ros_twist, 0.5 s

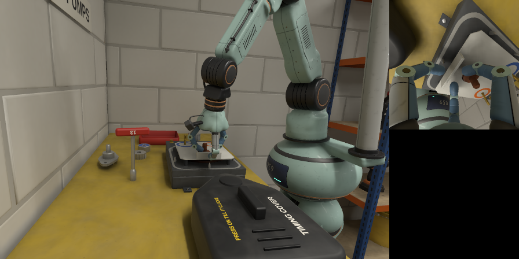R 383 110 949, 0 -21 -98, 1 -98 21, 35, tips 0 -27 133, 21 12 133, -21 12 133. Base. Camera 555 743 1161, -19 -96 -21, -98 18 5

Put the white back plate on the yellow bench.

twist: {linear: {x: 0.000, y: 0.000, z: -0.020}, angular: {x: 0.00, y: 0.00, z: 0.00}}
gripper: {position: 0.016}
thumb: {thumb_x: 0.000, thumb_y: 0.016, thumb_z: -0.007}
index: {index_x: -0.020, index_y: -0.012, index_z: -0.011}
middle: {middle_x: 0.021, middle_y: -0.012, middle_z: -0.012}
cmd_vel: {linear: {x: 0.000, y: 0.000}, angular: {z: 0.000}}
